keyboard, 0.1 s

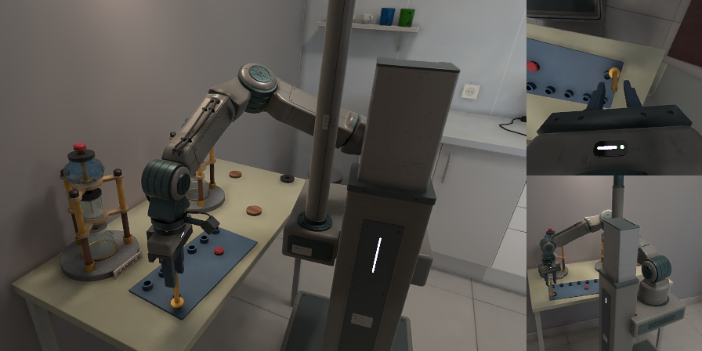R -166 519 579, 0 100 0, -19 0 -98, 33. Base. Camera 622, 2 44 90, 100 -4 0

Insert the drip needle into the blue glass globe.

-
